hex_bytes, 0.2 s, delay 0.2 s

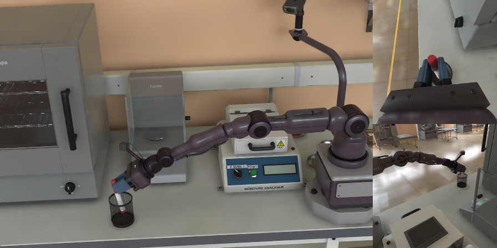R -251 962 1377, -85 53 -3, -3 1 100, 17. Camera 1104, -2 48 88, 100 4 0

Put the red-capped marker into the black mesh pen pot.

7A3808834800800800FFF
